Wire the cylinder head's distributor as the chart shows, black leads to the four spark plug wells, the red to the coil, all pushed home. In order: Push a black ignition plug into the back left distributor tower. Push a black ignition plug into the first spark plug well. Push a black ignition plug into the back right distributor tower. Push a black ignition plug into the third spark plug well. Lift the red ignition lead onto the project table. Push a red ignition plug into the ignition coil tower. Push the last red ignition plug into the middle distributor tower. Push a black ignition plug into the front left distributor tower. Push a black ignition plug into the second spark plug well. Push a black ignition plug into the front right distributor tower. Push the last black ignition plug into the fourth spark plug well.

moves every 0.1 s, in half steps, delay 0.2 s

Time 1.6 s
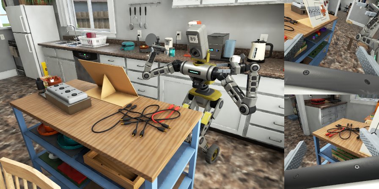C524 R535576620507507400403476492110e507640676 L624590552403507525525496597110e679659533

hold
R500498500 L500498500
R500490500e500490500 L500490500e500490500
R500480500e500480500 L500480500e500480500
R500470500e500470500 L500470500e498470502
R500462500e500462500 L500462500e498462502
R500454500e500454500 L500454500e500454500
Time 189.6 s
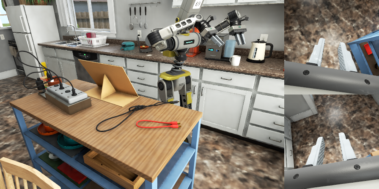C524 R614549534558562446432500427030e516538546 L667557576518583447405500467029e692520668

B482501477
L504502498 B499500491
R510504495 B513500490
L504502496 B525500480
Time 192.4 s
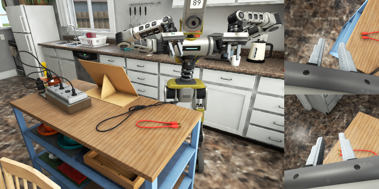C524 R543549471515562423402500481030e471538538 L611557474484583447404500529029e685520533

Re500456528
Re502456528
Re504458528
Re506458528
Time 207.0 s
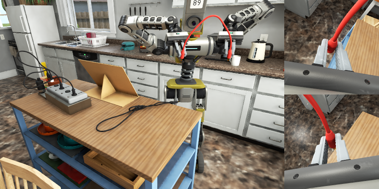C524 R549549470515561422402500481016e477516547 L604549467476562425405500530017e677503546

hold
hold
R500500500
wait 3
B496500502
B489500505
B480500509
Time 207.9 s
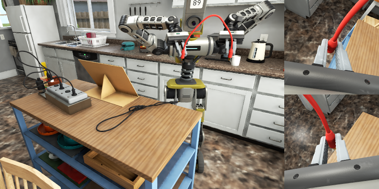C524 R550549470515561422402500481016e477516547 L604549467477562425405500530017e678504545

B471500513
B463499517
B455499521
R500498502 L500498502500498500500 B449499524
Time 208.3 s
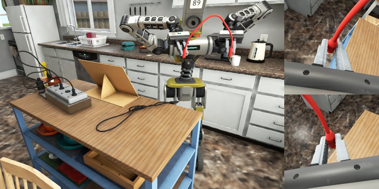C524 R553549477517561423402500478016e479516552 L608549475479562425404500527017e680504555

B444499527
B439498529
L500498502 B434498530
B431498532
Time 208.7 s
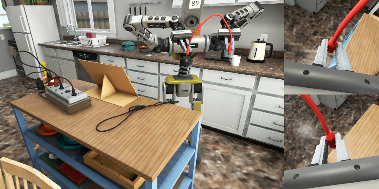C524 R562549496522561424404500472016e483516566 L616549499484562423402500520017e682503583

R500498504 B430498533
B429498533
B430498533
B431498533
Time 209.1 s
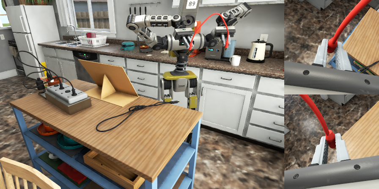C524 R571549524529561427407500463016e486516585 L625549532492562422401500511017e683503622

B433498532
B436498530
B441498527
B447499525
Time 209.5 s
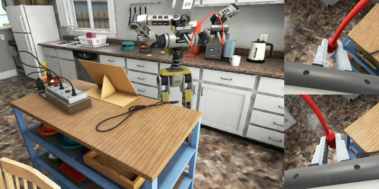C524 R578549553536561430411500454016e487516606 L631549566499562422400500501017e679503662

B453499522
B460499519
R498502498 L500502498 B467499515
R498502496 B476500512
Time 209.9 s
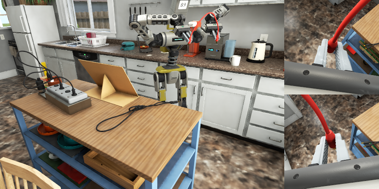C524 R581549576542561433415500447016e487516622 L633549593506562422400500493017e674503692

L500502496 B484500508
hold
B498500498
B500500493
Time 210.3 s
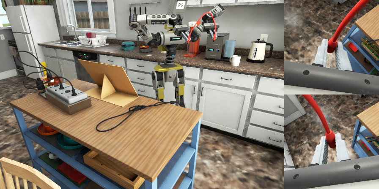C524 R582549588544561434417500444016e486516630 L634549607509562422401500489017e670503707

B500500487
B500500481
B500500475
R498500500 B500500470
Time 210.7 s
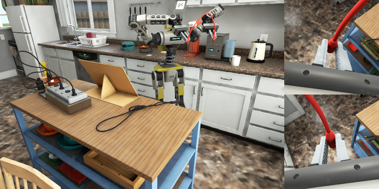C524 R580549587543561434416500446016e484516631 L632549605507562422400500491017e670503705

L498500500 B499500465
B499500459
R498498500 B500500454
B500500449
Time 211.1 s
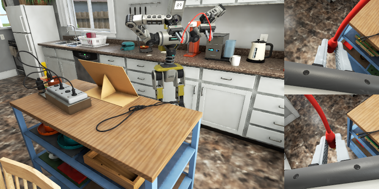C524 R569549586537561430412500453016e477516639 L622549599500562422400500500017e669503696

L500500498 B500500444
B500500439
L498498500498502500500 B500500435
B500500432
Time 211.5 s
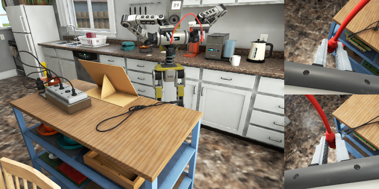C524 R549549588526561425406500467016e467516653 L604549592488562423401500515017e665503680

B500500429
B500500425
R498500502 B500500422
B500500420
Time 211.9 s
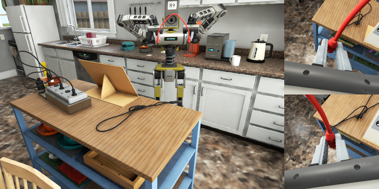C524 R525549593511561422401500487016e457516674 L579549587472562426406500535017e657503661

B500500418
R500500500 B500500416
B500500414
B500500413
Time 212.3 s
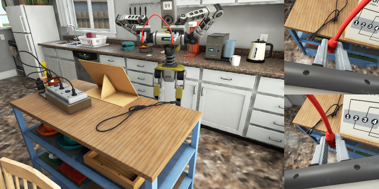C524 R497549607492561421401500510016e451516701 L549549588456562435417500556017e642503641

B500500413
L500500502 B500500413
B500500413
B500500414
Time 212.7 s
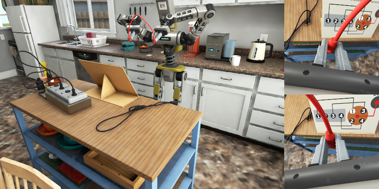C524 R472549628472561426407500536016e452517731 L517549596441562448435500576017e621503624

L500500500 B500500415
B500500417
B500500419
B500500421
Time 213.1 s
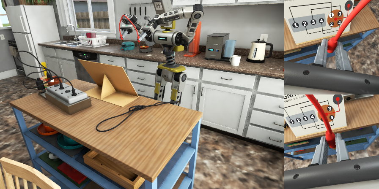C524 R454549655454561436419500558016e460517760 L489549613429562465456500590017e596503612

B500500423
B500500426
B500500430
B500500434
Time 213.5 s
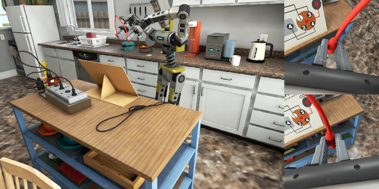C524 R443549683440561448435500576016e474517784 L467549634423562483479500598017e571503608

B500500438
R500500498 B500500442
B500500446
B500500451
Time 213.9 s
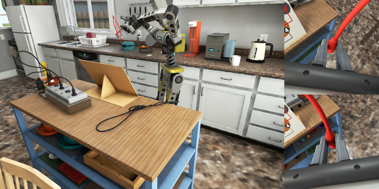C524 R440549708431561461451500587016e490517800 L453549655421562499499500600017e550503609

L502500498 B500500456
B500500461
B500500467
B500500472
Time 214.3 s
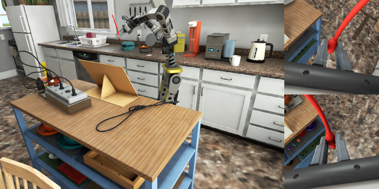C524 R440549727426561472465500594016e504516810 L446549673422562511514500599017e535503612

R500500498 B500500478
B500500484
L500500498 B500500490
hold
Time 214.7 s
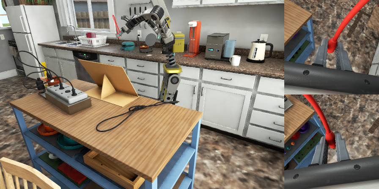C524 R442549738424561479473500596016e513516815 L443549683423562517522500597017e527503615

L500500498 B504500502
B511500509
B521500516
L496502498502498498500 B531501523
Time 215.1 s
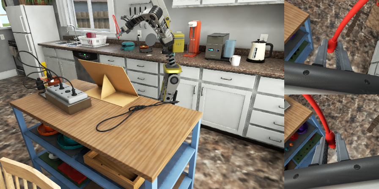C524 R442549739423561480475500597016e514516816 L443549685423561519524500597017e525504616

R496502498 B540501530
B547502536
R498500496 L498500498 B553502541
B558502545
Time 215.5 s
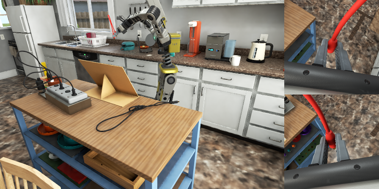C524 R429549731425561475469500595016e495516812 L433549676423562513517500599017e519504613

B563503549
B567503552
B570503554
R500500498500498500500 B570504554
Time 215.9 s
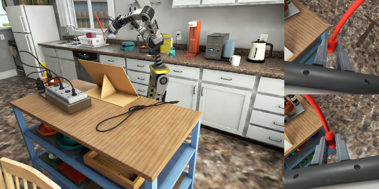C524 R403549711429561465456500590016e458516800 L414549657422562503504500600017e508504606

R500500500 B570504554
L502500498 B568503553
B565503551
B561503547
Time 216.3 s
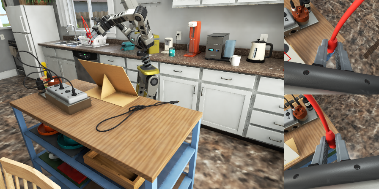C524 R375549681436561454442500581016e415516779 L395549630422562490487500599017e496504595

B557502543
B551502539
B543502534
B535501528
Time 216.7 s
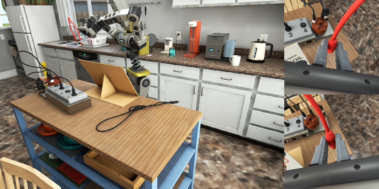C524 R355549652443561445431500572016e380516754 L382549604424562479473500596017e487504584

B527500521
L500498504 B518500514
R500498504 B509500506
R502498504
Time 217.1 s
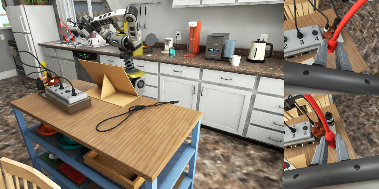C524 R345549633448561441425500566016e362516737 L376549588426562473465499594017e483504577

hold
R500500502500502500500
hold
hold
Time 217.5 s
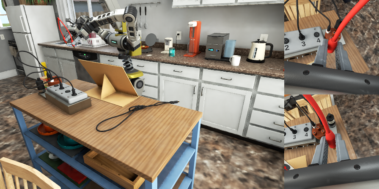C524 R344549631449561440424500565016e359517735 L375549586427562472464500593017e482504576

hold
hold
hold
hold
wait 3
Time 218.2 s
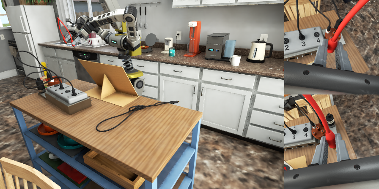C524 R343549631448561441424500566016e359516735 L375549586427562472464500593017e482504576

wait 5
R491500491 L490504501500496500500
R482502478498498502500 L476510500498492502500e466500501
R466506459494494503500 L456518498498486504500e440508497
R452510440492492505500 L440526497498480504500e416512501
R441510425492492505500 L423532497497474506500e396508523
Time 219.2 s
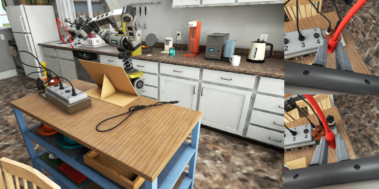C524 R341549628448561439424500565016e359516733 L371550586427561468460500592017e478503577

R434510415491492507500 L415538497495470507500
R432510412489490507500 L415544495495470507500
R432510412489490507500e484526431 L421552493497474506500
R430508412489490507500e488528429 L433562488496480504500
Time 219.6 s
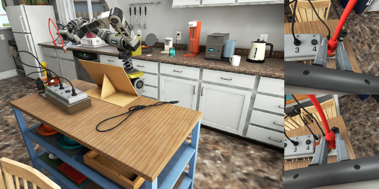C524 R328552611450555433420501560016e355520722 L355558586433558453443501582017e457505581

R432508410489490509500e491534424 L442572483496484504500
R432510412489490509500e495542420 L448578481498488504500e432566504
R434512413489490507500e499548418 L456582478498490502500e441572495
R443522425489490507500 L464578475498492502500e451568496
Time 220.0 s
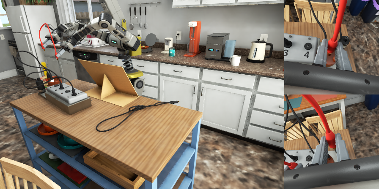C524 R314554592453548426416500554016e352526707 L341572583439555442431501573017e437512588

R455534442491490507500 L470572479498492502500e461568493
R471544462492492505500 L478560482500494502500e471560493
R484546477492494505500 L485548485500496502500
R493540491 L491534489
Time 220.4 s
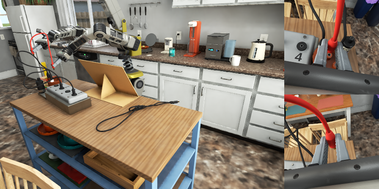C524 R303560578457541419412500547016e352537691 L333588578443554438427500568017e426528587

R498528496 L493522493498498500500
R500514500 L498510496
R502506500
hold
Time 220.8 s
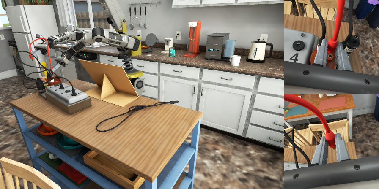C524 R301568576458538418411500545016e351544688 L331595576443553437426500567017e423535587

hold
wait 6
L496510504
L493520511
L495520508
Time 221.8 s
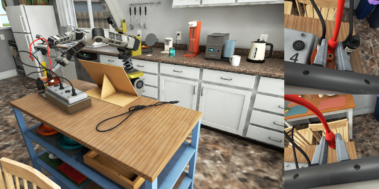C524 R301568576458538418411500546016e351544688 L331595576443553437426500567017e423535587

L498516502e496518496
L500514500e499520490
L500516500e499520492
L500518500e498516496
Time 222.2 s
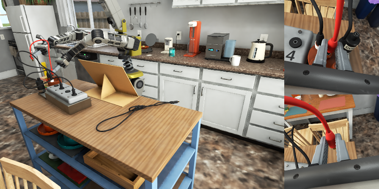C524 R301568576458538418411500545016e351544688 L330598577443553437426500567017e421538588

L500522500
L500524500502500498500
L502526502504500496500
L502528504506500495500
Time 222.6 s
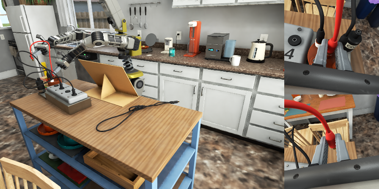C524 R302568576458538418411500545016e351544688 L330601577443552436425500567017e421541587

L504534504505500493500
L505536506
L505532506505502493500
L505532506
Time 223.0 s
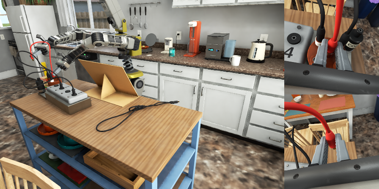C524 R302568576458538418411500546016e351544688 L330603577444553436425500566017e421543587

L505530506
L504520504
L502510502504500496500
L500502502500500498500
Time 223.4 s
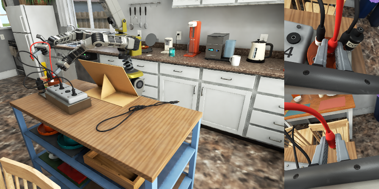C524 R302568576458538418411500546016e351544688 L330604577443553437425500567017e421543587

L500498500500500500500
R500498500 L500496500
hold
L500496500498500502500
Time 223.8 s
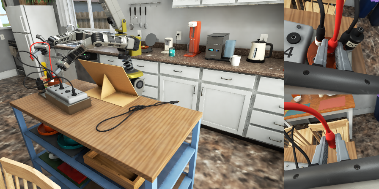C524 R301568576458538418411500545016e351544688 L330604577444554437425500567017e421543587

hold
hold
hold
hold
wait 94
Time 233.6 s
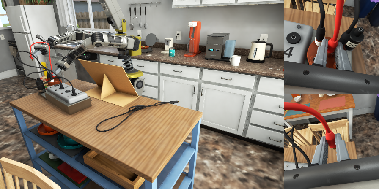C524 R301568576458538418411500545016e351544688 L330604577444553437425500567017e421543587

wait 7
L500498500500500500510
L500498500500500500508
L507498507
L513492515
L522474522
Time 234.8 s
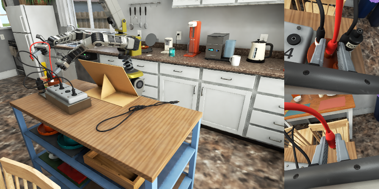C524 R301568576458538418411500545016e351544688 L330603577444553437425500567025e421542586

L531458529502502498500
R505500510 L533438527502504496500
R510504517 L532422521502506496500e533438491
R512518523498498500500 L532410517503506494500
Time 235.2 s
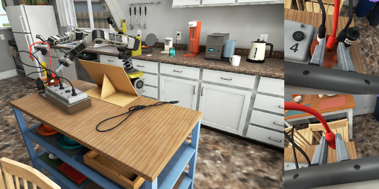C524 R301568576458538418411500545016e351544688 L335596582443554438426500568025e423537585

R510534521 L530404517505508493500
R505556514 L529404515505508493500
R502570502 L531406513503508492503
R497576492e499544490 L539418509505510490500
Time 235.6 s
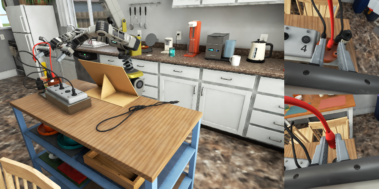C524 R303573580458537417411500545016e349544693 L342576586442558443430501571025e431525583

R493572485 L551434506507514489500e560464479
R490562481 L568458498511520487500e575476461
R492548483 L584480493513524483500e584490450
R493532489 L593494490514524481500
